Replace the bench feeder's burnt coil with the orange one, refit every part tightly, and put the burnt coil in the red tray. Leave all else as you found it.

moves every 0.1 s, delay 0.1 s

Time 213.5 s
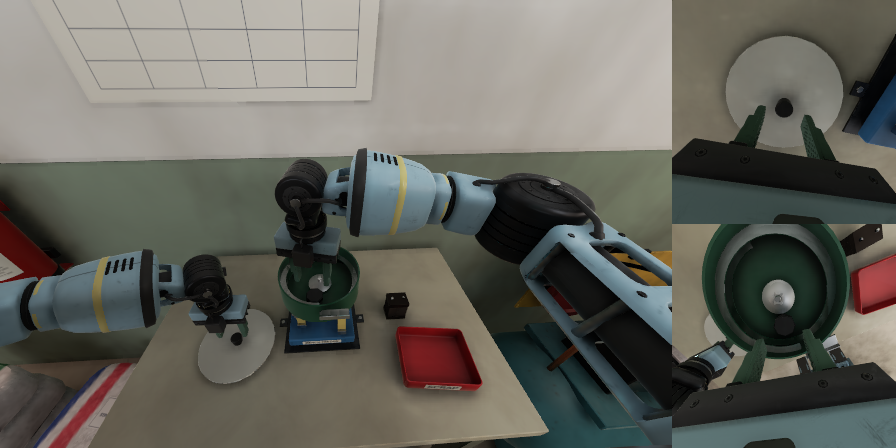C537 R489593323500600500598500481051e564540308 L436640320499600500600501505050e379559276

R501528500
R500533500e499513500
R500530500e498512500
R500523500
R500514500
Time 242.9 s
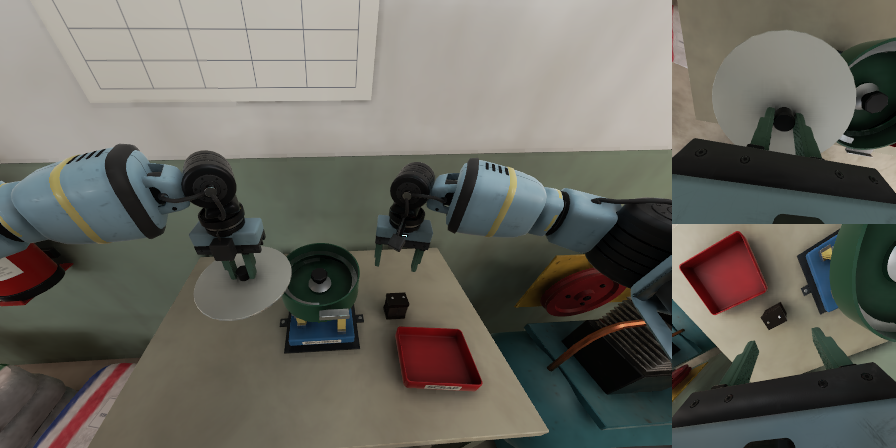C537 R538603341500600500401500517075e603545298 L456588325500600499600500505027e390535286

R515549502501484500500 L554500515e548498524
R510544500500490500500 L554501514
R505534501500496500500 L551501514
R501518501 L538506511
L524512507
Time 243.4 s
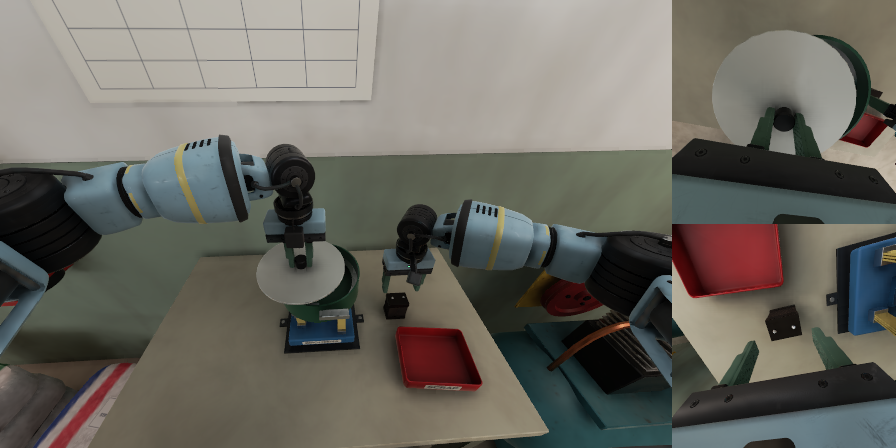C537 R544626341500600500400500494075e605556296 L485589333499600499600501505027e416535299

L511509503
hold
hold
hold
R500513500 L500505500
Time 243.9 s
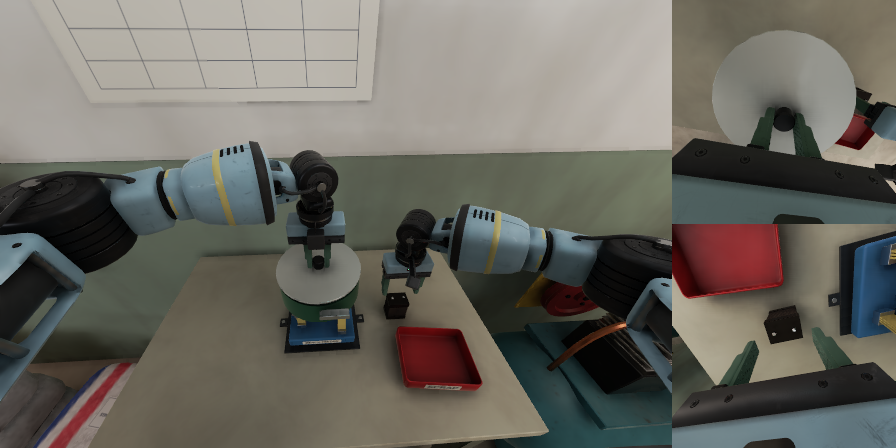C537 R544627341500600500400500494075e605557296 L492592335500600500600500505027e423537301

R500525500500499500500 L500510500
R500532499 L499509500
R500527500
R500517500
R500506500
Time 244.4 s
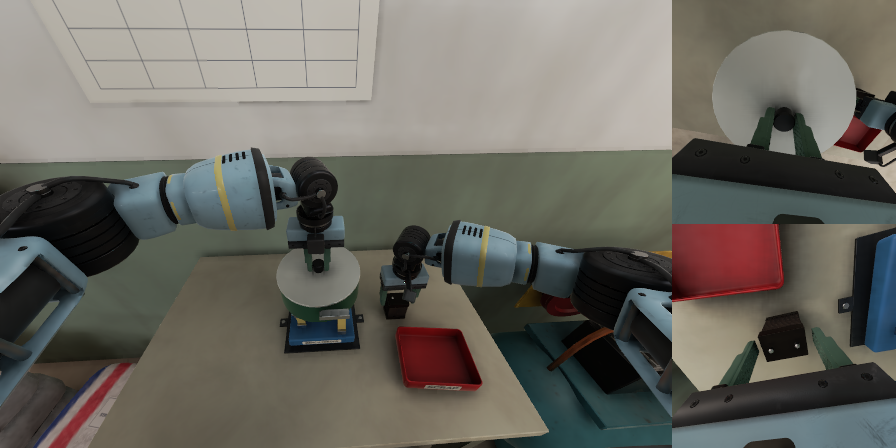C537 R544640341500600500400500493075e603563296 L491595335500600500600500505027e423538301

hold
R500500500500500500460
R500500500500500500460
R500500500500500500460
R500500500500500500460
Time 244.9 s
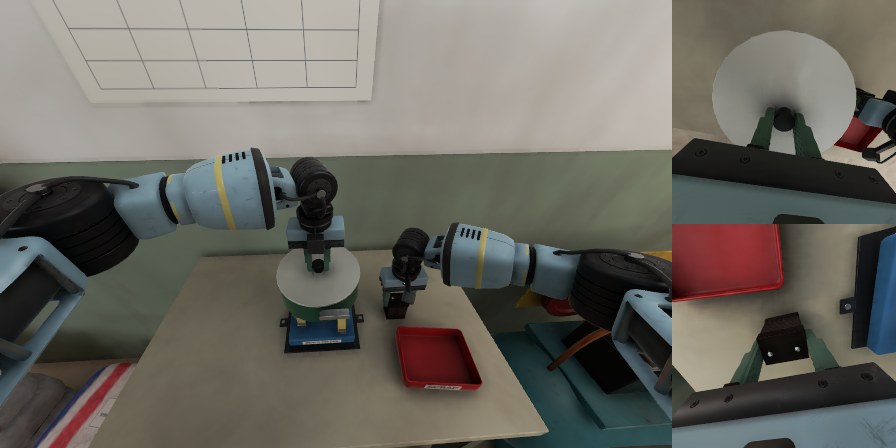C537 R544640341500600500400500493056e603564296 L491595335500600500600500505027e423538301

R500499500500500500490
R500495500500500500490
R500490500500500500490
R500485500
R499484500
R499490500
R499492501
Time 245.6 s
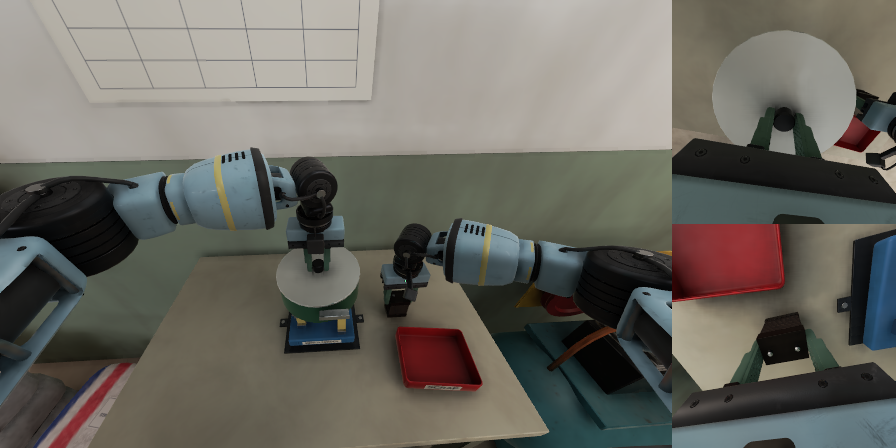C537 R544637341500600500400500493056e604562296 L491595335500600500600500505027e423538300

hold
hold
R500486499 L500500499500500500523
R500473499
R499458500
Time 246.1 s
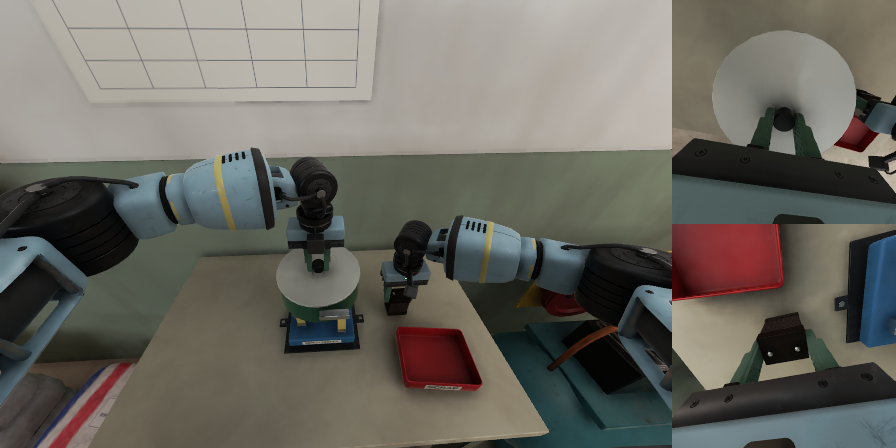C537 R544634341500600500400500493056e604561296 L491595335500600500600500505027e423538300

R501455496e507477499
R510470482e518483491
R519490465e530493481 L500499500
R524506455e534501476 L499490499
R525508455e533502474 L495480498
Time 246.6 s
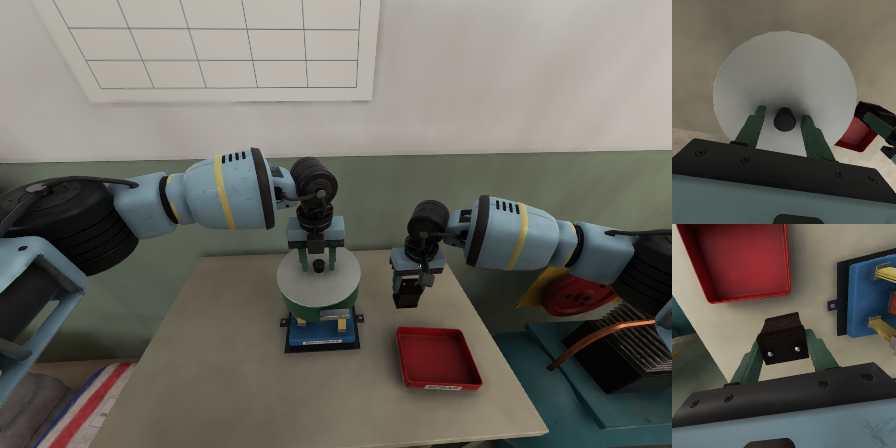C537 R548619334500600500400500493056e613553292 L491595335500600500600500505050e423538300

R524510455e531503472 L480477495
R522510457e528503471 L466481492
R518507464e522501475 L456488490
R514505473e516501481 L452495489
R507502486e508500490 L451500489
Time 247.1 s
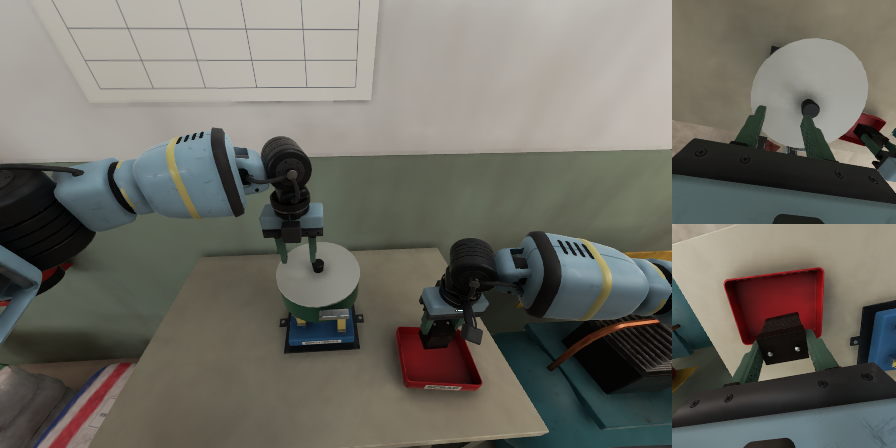C537 R560625311500600500400500493056e628554277 L479586332500600500600500505050e410533297

L452499489
L452499489
L452500489
L451499488e464500472
L454499489
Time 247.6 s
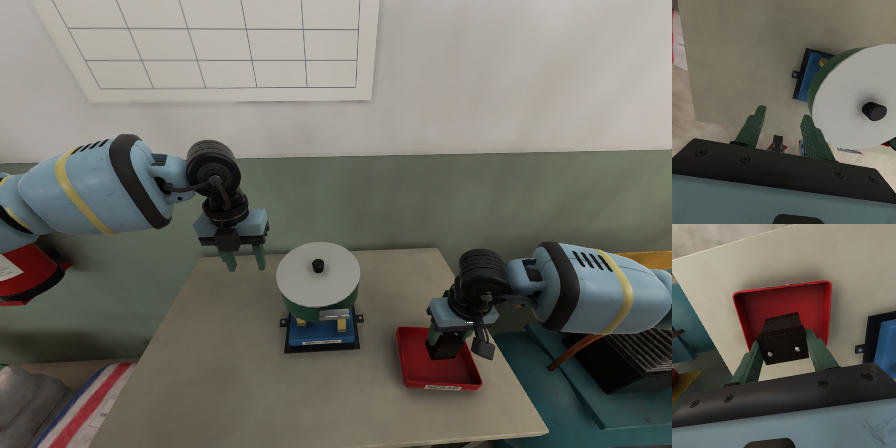C537 R562626308500600500400500493056e630554275 L453585326500600500600500505050e388535285

L462499491
L472499493
L485500496
L495500499
hold
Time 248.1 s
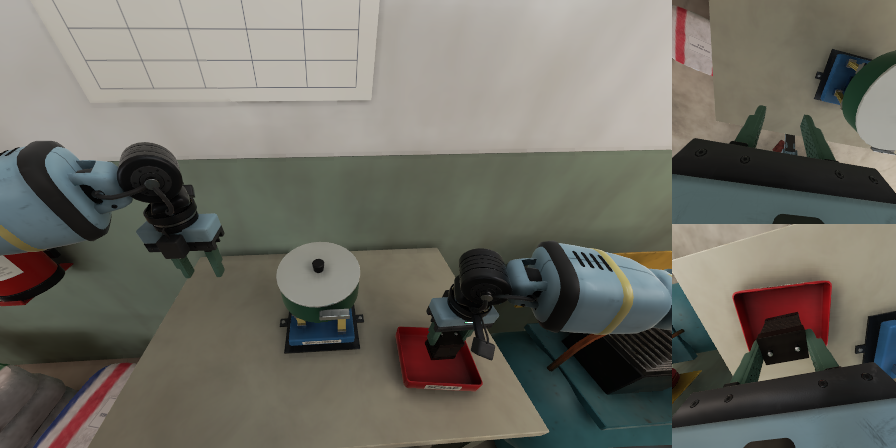C537 R562626308500600500400500493056e630554275 L435585322500600500600500505050e376536273

hold
R499509501
R498520502
R499528501500500499500
R500525501
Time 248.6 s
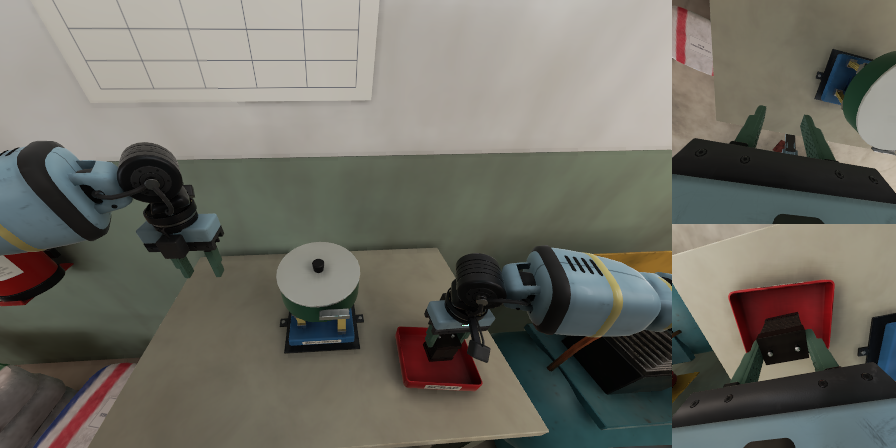C537 R562631308500600500400500493056e629557276 L435585322500600500600500505050e376536274

R500518499
R500511499500500500519
hold
R500502499
hold
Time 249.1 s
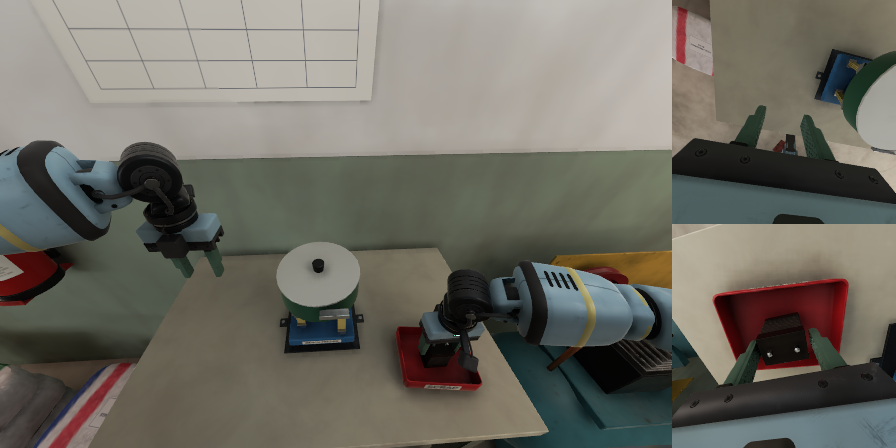C537 R562640309500600500400500493074e628561277 L435585322500600500600500505050e376536274

hold
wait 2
R500500500
R500494500
R500484500
R500470500e504485498
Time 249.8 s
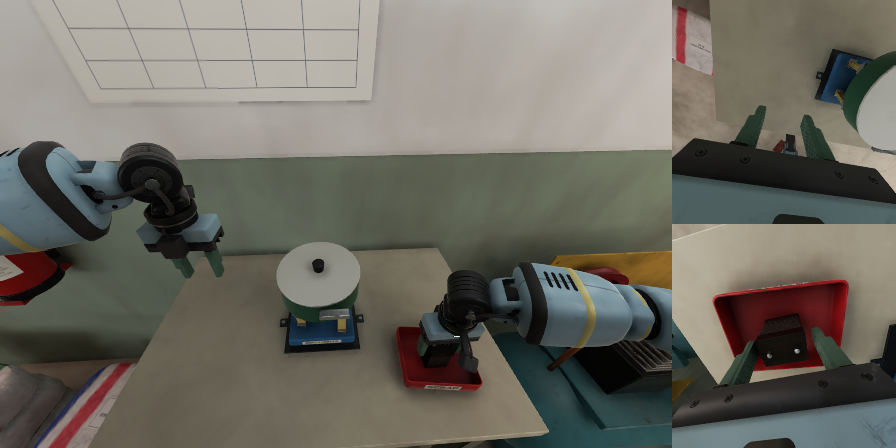C537 R562639308500600500400500493075e628561276 L435585322500600500600500505050e376536274

R500459500e505480498
R499452500e505478497
R499450500e505480497
R499454500e503482498
R500465500499500500500e502487499
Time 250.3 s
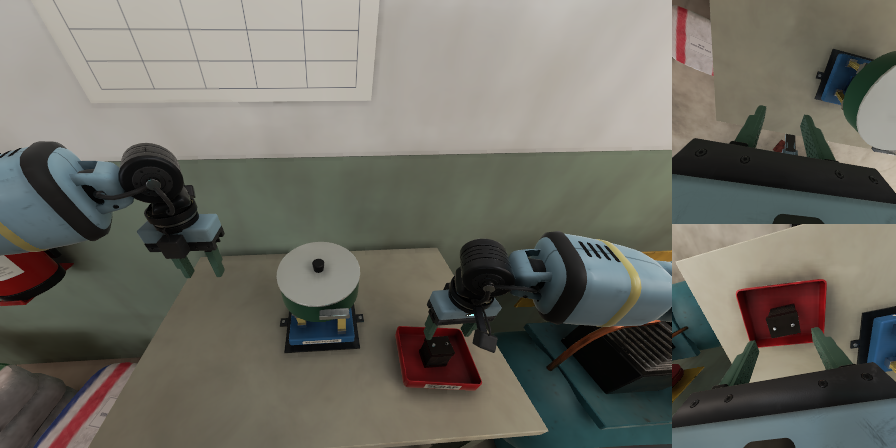C537 R562618309500600501400500493075e630551275 L435585323500600500600500505050e376536274

R500477500e502491499
hold
hold
R500500500
hold
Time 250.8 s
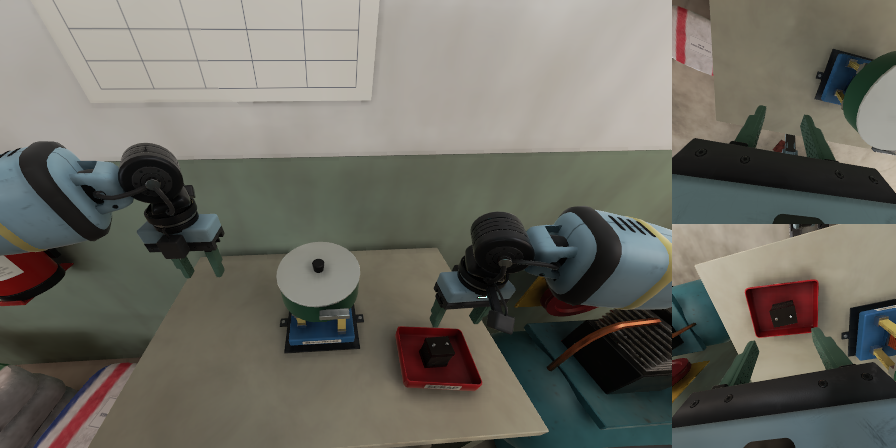C537 R562607309500600500400500493075e631547275 L435585322500600500600500505050e376536274

hold
hold
hold
hold
hold
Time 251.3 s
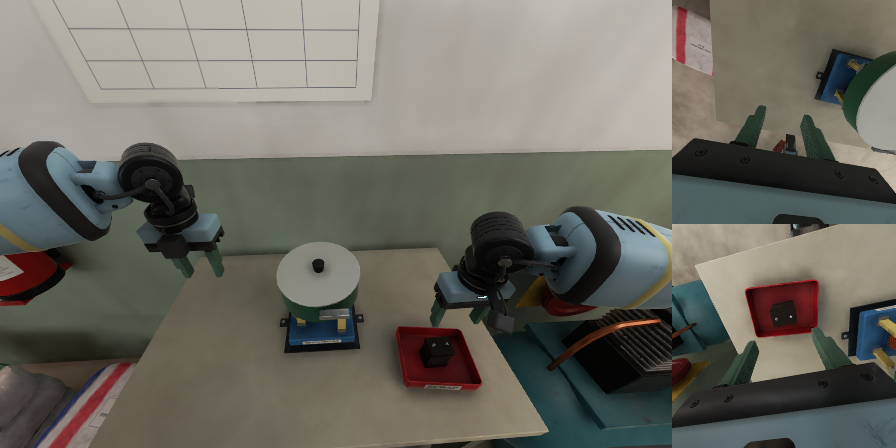C537 R562607309500600500400500493075e631547275 L435585323500600500600500505050e376536274

hold
hold
hold
hold
hold
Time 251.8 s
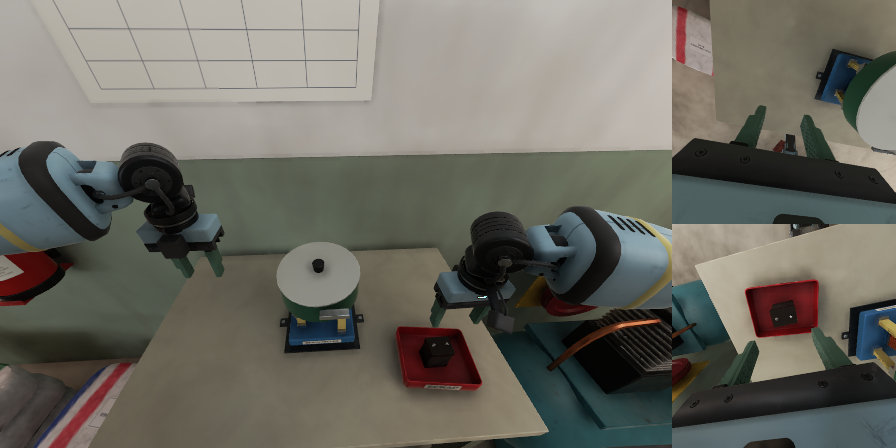C537 R562607309500600500400500493075e631547275 L435585323500600500600500505050e376536274

done
